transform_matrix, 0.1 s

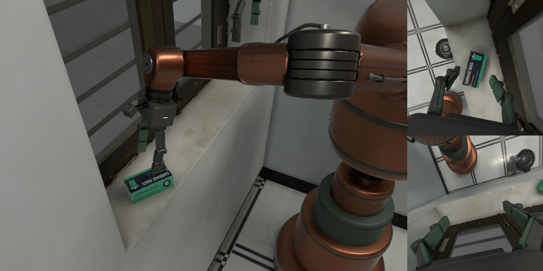R 501 98 309, 0 0 -100, 0 100 0, 138. L 579 554 122, 13 22 -97, 86 -51 0, 84. Camera 159 1021 718, 36 -67 -65, -88 -47 -1
right matrix: -1.000 0.001 0.000 0.501 0.001 1.000 -0.001 0.098 0.000 -0.001 -1.000 0.309; gripper: 0.138
left matrix: 0.492 0.860 0.132 0.579 0.832 -0.509 0.220 0.554 0.256 0.001 -0.967 0.122; gripper: 0.084

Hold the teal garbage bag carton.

right matrix: -1.000 0.001 0.000 0.501 0.001 1.000 0.000 0.098 0.000 0.000 -1.000 0.309
left matrix: 0.493 0.860 0.133 0.583 0.831 -0.511 0.220 0.560 0.257 0.003 -0.966 0.098
